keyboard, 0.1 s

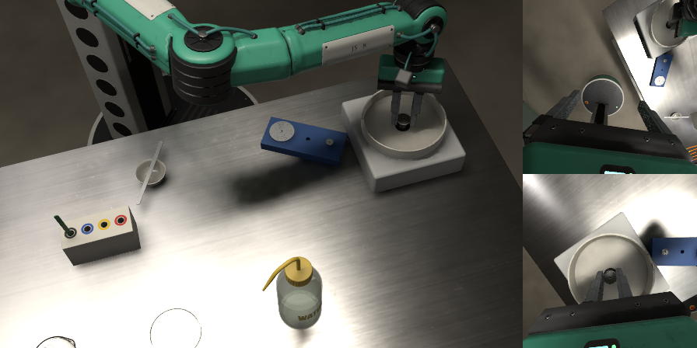R 203 1003 782, -4 97 -26, -99 0 15, 23. L 83 780 1043, 0 100 0, -42 0 -91, 110. Camera 1097, -5 83 55, 100 6 0

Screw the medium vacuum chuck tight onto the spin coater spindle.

R> f1 e13 x23
